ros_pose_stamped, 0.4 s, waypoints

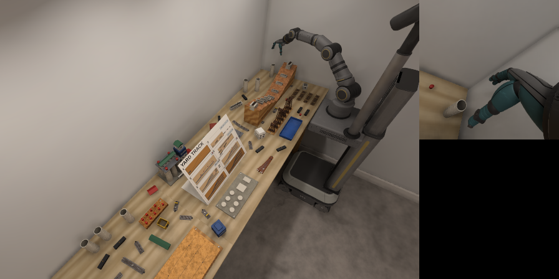R 644 -269 242, 11 -5 -99, 91 -41 12, 81, tips 13 -10 103, 18 89 104, 3 90 105. Base. Camera 58 1302 1091, 43 -49 -76, -80 -59 -8
pose: {position: {x: 0.6436, y: -0.2688, z: 0.2421}, orientation: {x: 0.838, y: 0.542, z: 0.031, w: 0.052}}
gripper: {position: 0.0806}
thumb: {thumb_x: 0.0126, thumb_y: -0.0103, thumb_z: 0.1033}
index: {index_x: 0.0178, index_y: 0.0890, index_z: 0.1043}
middle: {middle_x: 0.0034, middle_y: 0.0896, middle_z: 0.1053}
base: {forward: 0.0000, left: 0.0000, turn_left: 0.000}

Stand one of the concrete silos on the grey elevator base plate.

pose: {position: {x: 0.6587, y: -0.2779, z: 0.1757}, orientation: {x: 0.838, y: 0.542, z: 0.031, w: 0.052}}
gripper: {position: 0.0571}
thumb: {thumb_x: 0.0128, thumb_y: 0.0067, thumb_z: 0.1043}
index: {index_x: 0.0177, index_y: 0.0722, index_z: 0.1054}
middle: {middle_x: 0.0034, middle_y: 0.0736, middle_z: 0.1053}
